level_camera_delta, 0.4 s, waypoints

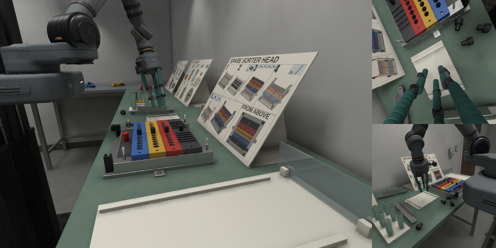R -119 162 830, 21 95 -22, -87 8 -49, 34. Base. Camera 248, -1 30 96, 100 2 0

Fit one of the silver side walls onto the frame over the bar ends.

R441515654524481526500
